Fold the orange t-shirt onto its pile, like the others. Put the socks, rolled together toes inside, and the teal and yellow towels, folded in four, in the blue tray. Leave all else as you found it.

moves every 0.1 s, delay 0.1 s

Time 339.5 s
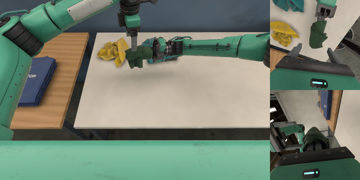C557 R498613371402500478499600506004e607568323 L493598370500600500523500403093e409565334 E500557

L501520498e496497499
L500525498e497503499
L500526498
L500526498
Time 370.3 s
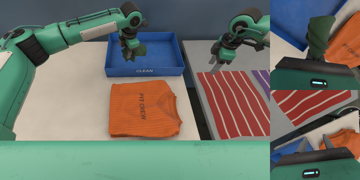C557 R585619353500600500475500403056e646554283 L486626380488599506550511414013e409574333 E500557

L487507515504483505500
L487507515504483506500
L486507514504484506500
L486507514504484506500
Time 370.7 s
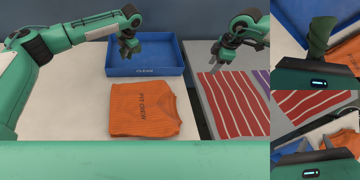C557 R585619353500600500475500403056e646554283 L481629387478597508568521430013e412575334 E500557

L486507514505484506500
L486507514505483506500e514498503
L486507514504483506500
L487506515504484505500
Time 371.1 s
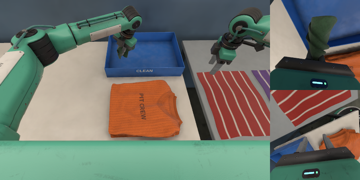C557 R585619353500600500475500403056e646554283 L475633394467594507581532450013e416575334 E500557

L486507514505484505500
L486507513505484506500
L486507513504484506500
L487507513504484506500
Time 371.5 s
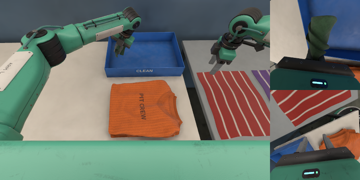C557 R585619353500600500475500403056e646554283 L470636400458591504587541473013e423576335 E500557

L487508513504484506500
L489515509504489504500
L491523505504494503500
L491528502503496502500
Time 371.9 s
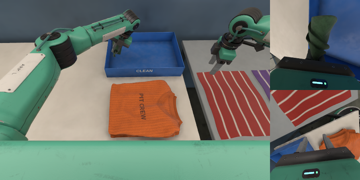C557 R585619353500600500475500403056e646554283 L465642405451587500587549492013e431578335 E500557

L492528502503496502500
L491527502503496502500
L493526502502497502500
L497519501
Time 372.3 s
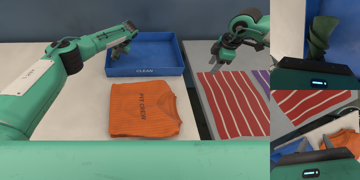C557 R585619353500600500475500403056e646554283 L462655407449586500586551499013e435584334 E500557

L502512499501499501500
L504509498
L504509498
L504508498
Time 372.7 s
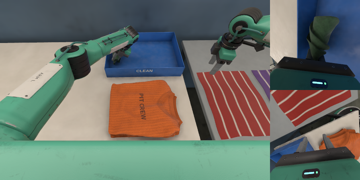C557 R585619353500600500475500403056e646554283 L463661408447585500585553500013e441588332 E500557

L504508498
L504509498
L503508498
L502504498
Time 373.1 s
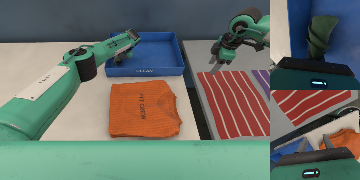C557 R585619353500600500475500403056e646554283 L465665408447585500585553500013e447590331 E500557

hold
hold
hold
hold
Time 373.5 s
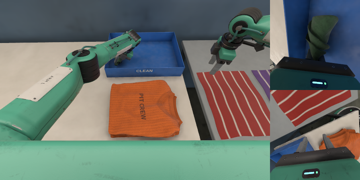C557 R585619353500600500475500403056e646554283 L466666408448585500585552500013e450591330 E500557

hold
L498498496
hold
hold
hold
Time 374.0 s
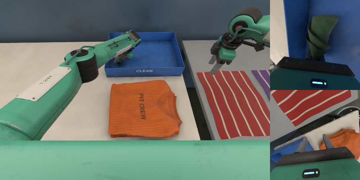C557 R585619353500600500475500403056e646554283 L465666407447585500585553500013e448591330 E500557

hold
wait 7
L499499497500500500510
L499498498500500500503
L499498498501500500513
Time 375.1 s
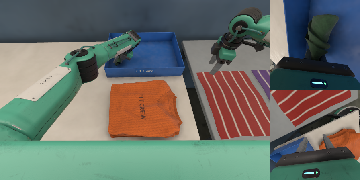C557 R585619353500600500475500403056e646554283 L465666407447585500585553500023e448591330 E500557

hold
L498498497
hold
hold
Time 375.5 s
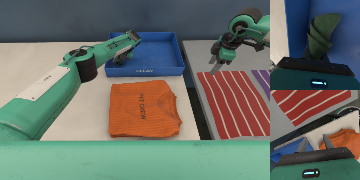C557 R585619353500600500475500403056e646554283 L465666407447585500585553500033e448591331 E500557

hold
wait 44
L499499498500500500510
L499498498
L499497498500500499515
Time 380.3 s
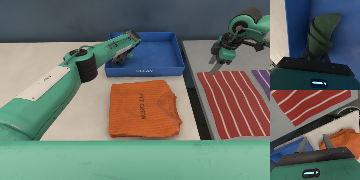C557 R585619353500600500475500403056e646554283 L465665408447585500585553500043e448591331 E500557

L498498498
L499499498499500500510
L499498498
L500499497500500500500
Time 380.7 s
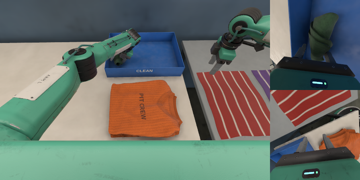C557 R585619353500600500475500403056e646554283 L466664408448585500585552500063e447590331 E500557

hold
hold
hold
hold
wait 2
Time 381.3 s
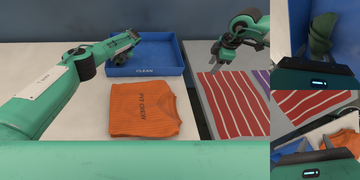C557 R585619353500600500475500403056e646554283 L466664407448585500585552500063e447590331 E500557

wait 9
L503495496
L506490495
L508488496e507492502
L508488496e508492501
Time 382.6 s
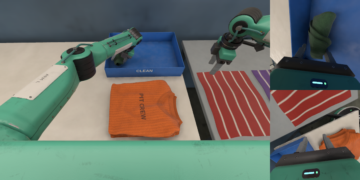C557 R585619353500600500475500403056e646554283 L468662407448585500585552500063e446589331 E500557

L508488496
L508487495500500499500
L509481493500500496500
L509474492500500493500
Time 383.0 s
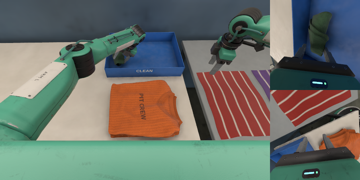C557 R585619353500600500475500403056e646554283 L472657405449586500586551500063e446586332 E500557

L508472491500500492500
L508473492500499492500
L505483494500499495500
hold
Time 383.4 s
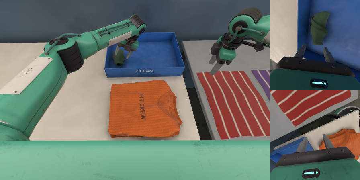C557 R585619353500600500475500403056e646554283 L476646403458591500591542501063e436582334 E500557

hold
L499499499
hold
hold
L499499499
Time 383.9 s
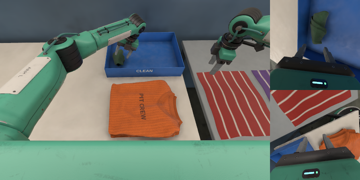C557 R585619353500600500475500403056e646554283 L476645402459591500591541501063e435582334 E500557

L499500500
hold
hold
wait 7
L493482490500500494500e475492502
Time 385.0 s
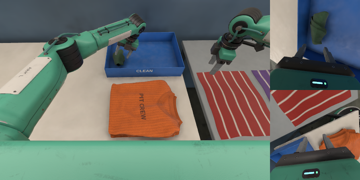C557 R585619353500600500475500403056e646554283 L476646402459591500591541501063e435582334 E500557

L487465482500500488497
L483458479500500486500
L483461477500500487497
L478470478500500489500
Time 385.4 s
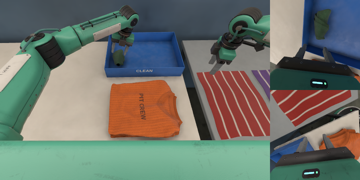C557 R585619353500600500475500403056e646554283 L472634397471596500596529500060e418578334 E500557

L472479478500500491500
L467484478499500492500e455499485
L466485478499500492497e456497483
L466485478500500493500
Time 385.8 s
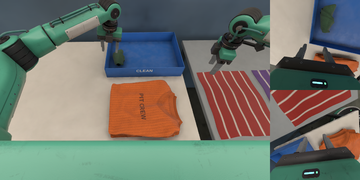C557 R585619353500600500475500403056e646554283 L461624388485599501599515500059e396577329 E500557

L466485478500500493500
L467485478499500493500
L469486480499500493500
L481491487
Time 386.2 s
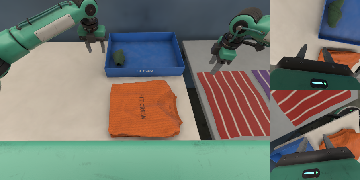C557 R585619353500600500475500403056e646554283 L447618379496600500600504500056e378576319 E500557

L493497495500500498500
hold
hold
hold
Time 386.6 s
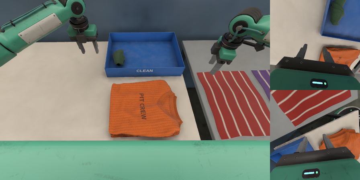C557 R585619353500600500475500403056e646554283 L442616376501600500600499500056e372577315 E500557

hold
hold
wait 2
B500501500
B500505500
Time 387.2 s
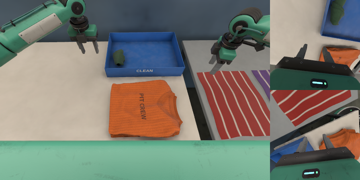C557 R585619353500600500475500403056e646554283 L442616376500600500600500500056e372576315 E500557

B500510500
B500516500
B500521500
L498500499 B500527500
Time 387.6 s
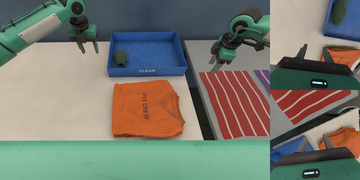C557 R585619353500600500475500403056e647554283 L442616376500600500600500500056e373576315 E500557

B500532500
B500536500
B500541500
B500546500
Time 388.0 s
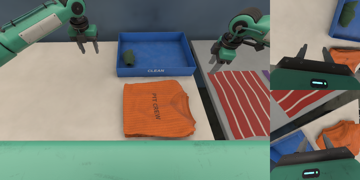C557 R585619353500600500475500403056e648554283 L442616376500600500600500500056e374577315 E500557

B500550500
B500554500
B500557500
B500561500
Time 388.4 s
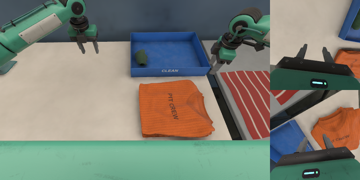C557 R585619353500600500475500403056e649554283 L442616376500600500600500500056e375577315 E500557

B500564501
B500567501
B500568500
B500571500
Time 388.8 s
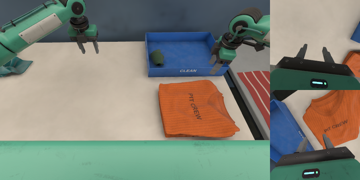C557 R585619353500600500475500403056e650554283 L442616376500600500600500500056e376576315 E500557

B500573500
B500573500
B500574500
B500574500
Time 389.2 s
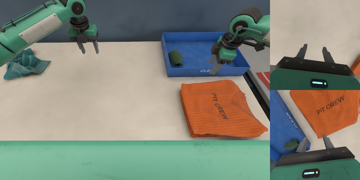C557 R585619353500600500475500403056e650554283 L442616376500600500600500500056e377577315 E500557

B500575500
B500574501
B500573501
B500572500
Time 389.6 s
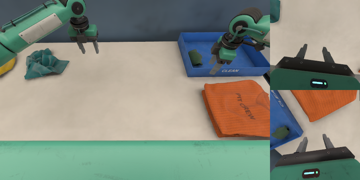C557 R585619353500600500475500403056e650554283 L442616376500600500600500500056e377577315 E500557

B500571500
B500567500
B500566500
B500563500
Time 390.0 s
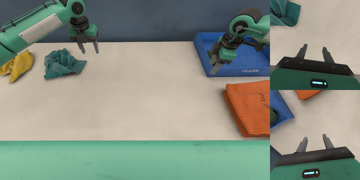C557 R585619353500600500475500403056e650554283 L442616376500600500600500500056e376577315 E500557

B500560500
B500556500
B500553500
B500549500
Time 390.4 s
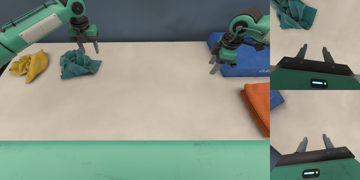C557 R585619353500600500475500403056e649554283 L442616376500600500600500500056e376577315 E500557

B500544500
B500540500
B500535501
B500530500
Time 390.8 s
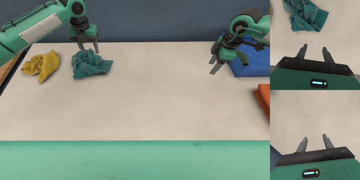C557 R585619353500600500475500403056e649554283 L442616376501600500600499500056e375577315 E500557

B500524500
B500520500
B500514500
B500509500
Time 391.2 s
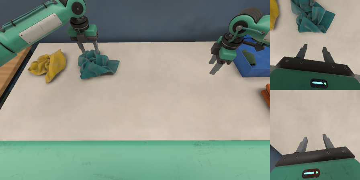C557 R585619353500600500475500403056e647554283 L442616376500600500600500500056e374577315 E500557

hold
hold
hold
B500504500
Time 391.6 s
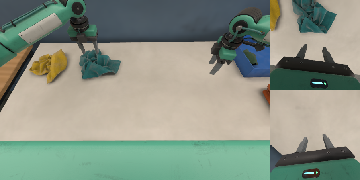C557 R585619353500600500475500403056e646554283 L442616376500600500600500500056e373577315 E500557

B501513500
B502527500
B503540500
B504551500
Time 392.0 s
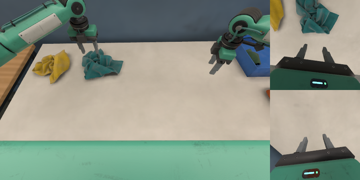C557 R584619353499600500475500403056e646554283 L441616376500600500600500500056e373576315 E500557

B504557500
B504560499
B504558499
B504555500
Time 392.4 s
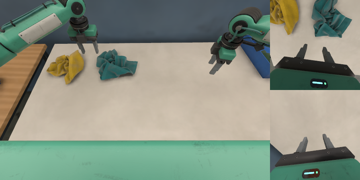C557 R585619353500600500475500403056e650554283 L442616376501600500600499500056e376577315 E500557

B503547500
B503537500
B502523500
B501510500
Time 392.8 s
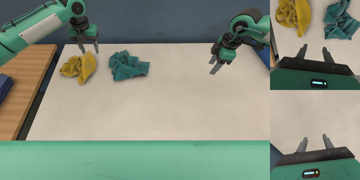C557 R586618353500600500475500403056e649554283 L443616376501600500600499500056e376577315 E500557

hold
hold
hold
hold
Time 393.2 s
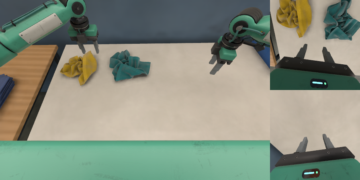C557 R585619353500600500475500403056e645554283 L442616376500600500600500500056e372576315 E500557

hold
hold
hold
hold
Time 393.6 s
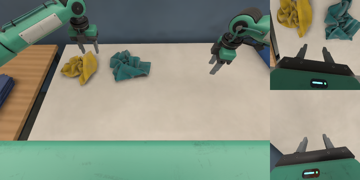C557 R585619353500600500475500403056e646554283 L442616376500600500600500500056e373577315 E500557

R489503506500493500500 L502502501500500497497
R478506513500485500497 L503506504500500493496
R474508516500482500500 L503508506500500491500
R474508516500482500500 L503507505501500491500
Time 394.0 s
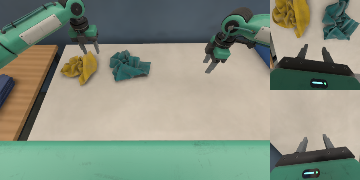C557 R579621357500600500489500401052e643555288 L443618378507600500600493500052e372578315 E500557

R475507515501482500500 L504507504501500492500
R475507515501482500500 L504506504500500492500
R475508515500482500500 L505506504500500492500
R475508516500483501500 L504507505500500492496
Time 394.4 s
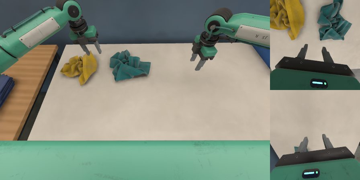C557 R569624365500600500516500401053e636556299 L445621380519598500598481500052e371582313 E500557

R475507516501483501500e479502523 L504507505501500492500
R475507515501482500497e478501522 L504507504501500491500
R475507515500482500500 L504506504500500491500
R475508515500483500500 L504508504500500492497
